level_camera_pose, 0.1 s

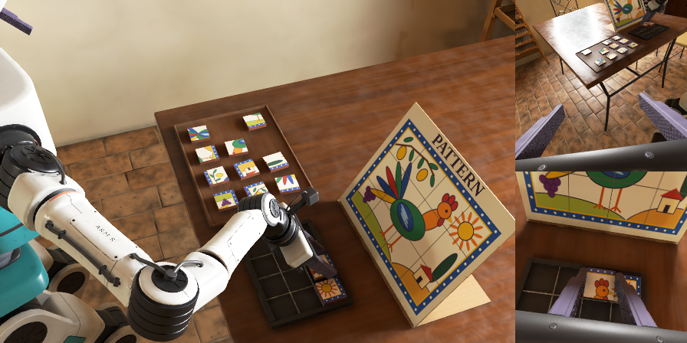R 143 1017 716, 53 83 17, 33 -1 -94, 49. L -597 828 1228, 82 55 -14, -18 2 -98, 128. Camera 1066, 0 72 69, 100 0 0
R536754429553583517533499406049 L351707557582555486482502402128

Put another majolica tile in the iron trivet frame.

R535757430555583511533491406040
